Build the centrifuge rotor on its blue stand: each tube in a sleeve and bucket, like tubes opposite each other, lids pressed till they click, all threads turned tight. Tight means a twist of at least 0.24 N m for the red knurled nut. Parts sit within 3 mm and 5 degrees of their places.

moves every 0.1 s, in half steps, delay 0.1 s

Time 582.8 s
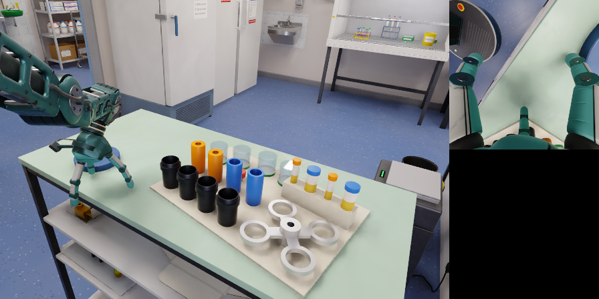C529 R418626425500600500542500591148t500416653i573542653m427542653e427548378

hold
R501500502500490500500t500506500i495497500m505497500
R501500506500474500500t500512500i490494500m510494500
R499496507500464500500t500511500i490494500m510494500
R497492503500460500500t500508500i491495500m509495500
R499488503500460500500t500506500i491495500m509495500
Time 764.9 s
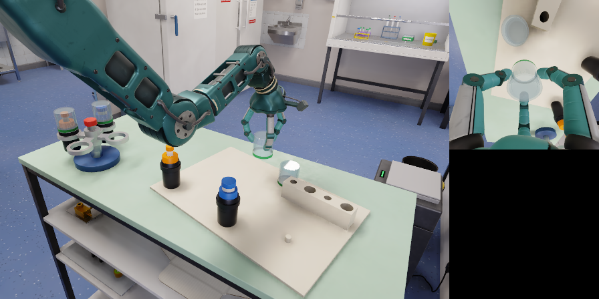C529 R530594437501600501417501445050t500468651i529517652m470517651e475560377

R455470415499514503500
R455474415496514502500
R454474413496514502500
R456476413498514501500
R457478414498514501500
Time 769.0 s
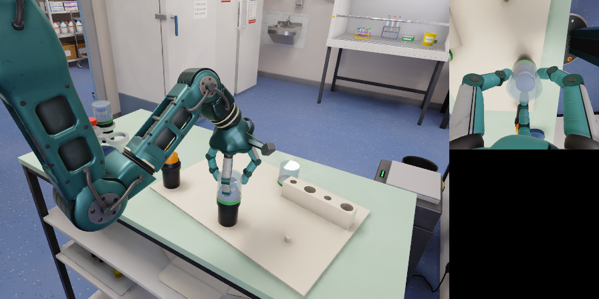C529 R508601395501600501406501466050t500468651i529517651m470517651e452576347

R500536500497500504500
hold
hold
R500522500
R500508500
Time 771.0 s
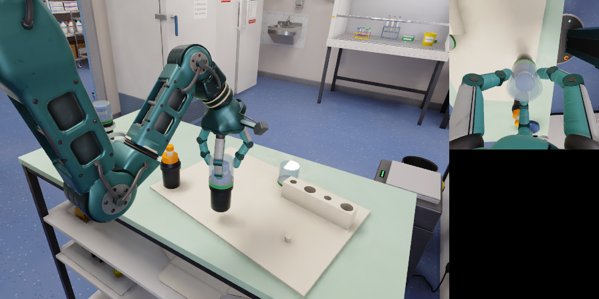C529 R499590399500600500409500459050t500468651i529517651m470517651e452575352

R407480542501478502500
R407482542499480503500
R407484542499480503500
R410484543501478502500
R410482543501478502500
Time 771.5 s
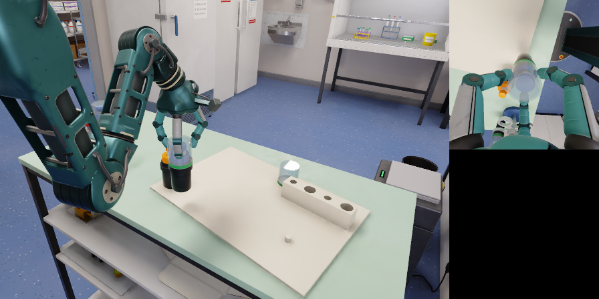C529 R474585411500600500419500442050t500468651i529517651m470517651e447575357

R407482542501480502500
R405482543501480502500
R407484542500478500500
R410484543500478500500
R410482543499478503500
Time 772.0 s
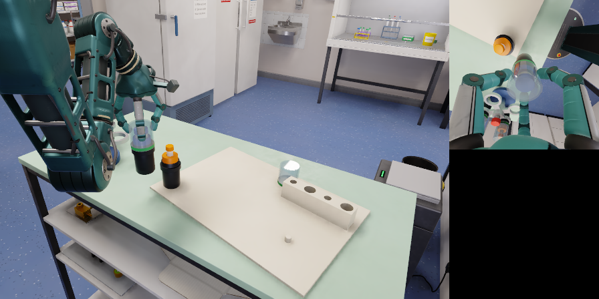C529 R448581423501600500432501426050t500468651i529517651m470517651e439572367

R407482542499478503500
R409482542501480502500
R409482542501480502500
R407482542501478502500
R409484542501478502500
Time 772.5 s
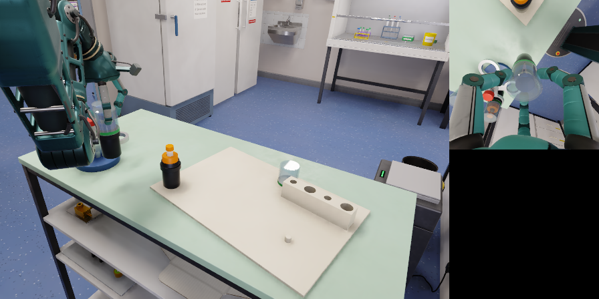C529 R423576434500600499448499414050t500468651i529517651m470517651e428565378

R410486543501480502500
R415488541501480502500
R437494530501484502500
R461502516503492501500
R483502506503496501500
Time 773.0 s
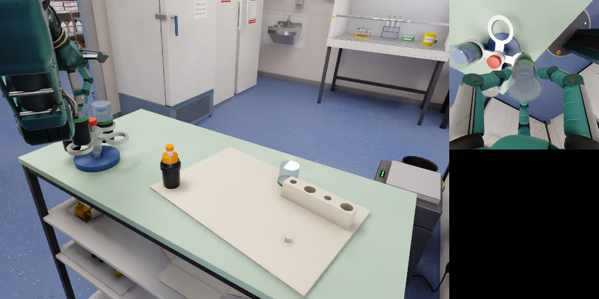C529 R401574445500600499464499407050t500468651i529517651m470517651e418559384

R498498501
hold
hold
hold
hold
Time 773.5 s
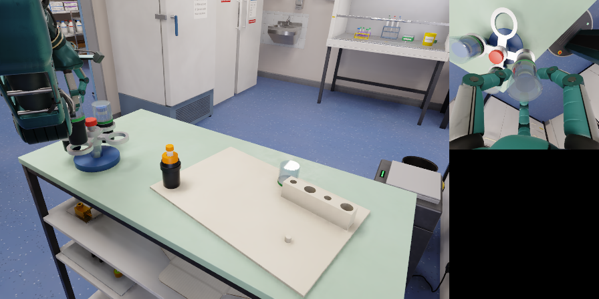C529 R400575445500600500465500406050t500468651i529517651m470517651e418559384

hold
hold
R502506499
R502516499
R499522498
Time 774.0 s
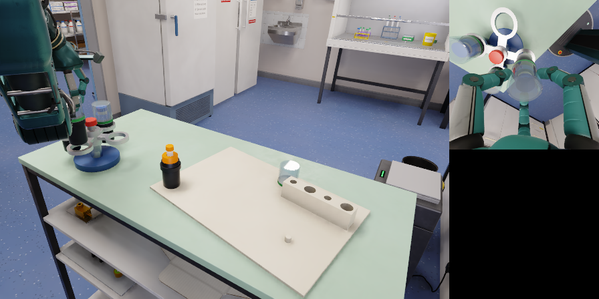C529 R400576445500600500465500406050t500468651i529517651m470517651e419560383

R499522498i464480479m536480479
R500528500
R500536500
R502548499
R502554499
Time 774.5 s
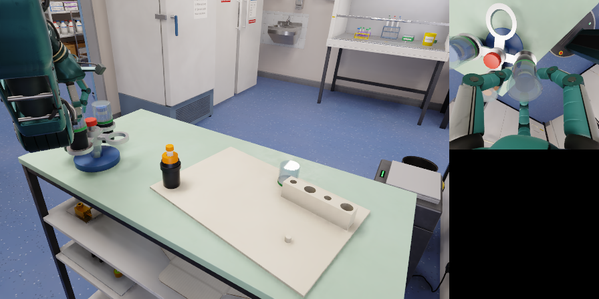C529 R400585445500600500465500406050t500468651i529517651m470517651e421563379

R502544499501500502500
R499528498t500521492i472484486m528484486
R499512498500498500500t500507498i490494497m510494497
Rt500499500i500500501m500500501
R500502500500498500500t500499500i501500500m499500500
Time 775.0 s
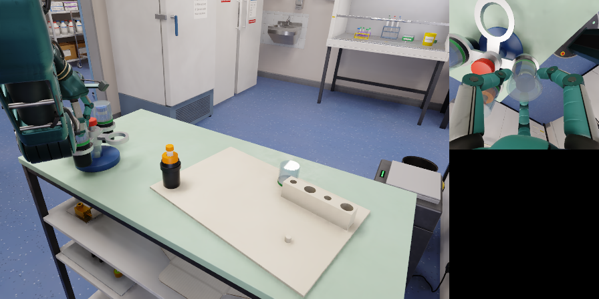C529 R400593445499600500466500406052t500467651i530517652m470517652e422565376

Rt500499500i501501500m499501500
Rt500499500i501501500m499501500
Rt500494500i505503500m496503500
Rt500491500i507504500m493504500
Rt500493501m495503500
